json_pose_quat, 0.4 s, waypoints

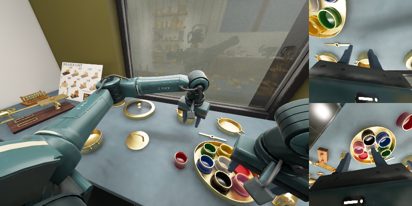R 336 -105 116, 20 -6 -98, 26 97 -1, 62. L 508 72 96, 20 -3 -98, 15 99 0, 46. Base. Camera 108 44 415, 75 41 -51, 48 -88 0
{"right": {"position": [0.336, -0.105, 0.116], "rotation": [0.106, 0.128, 0.986, -0.019], "gripper": 0.062}, "left": {"position": [0.508, 0.072, 0.096], "rotation": [0.103, 0.073, 0.992, -0.007], "gripper": 0.046}, "base": [0.000, 0.000, 0.000]}

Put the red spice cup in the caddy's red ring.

{"right": {"position": [0.349, 0.038, 0.086], "rotation": [0.106, 0.125, 0.986, -0.012]}, "left": {"position": [0.538, 0.214, 0.093], "rotation": [0.105, -0.040, 0.994, 0.005]}}
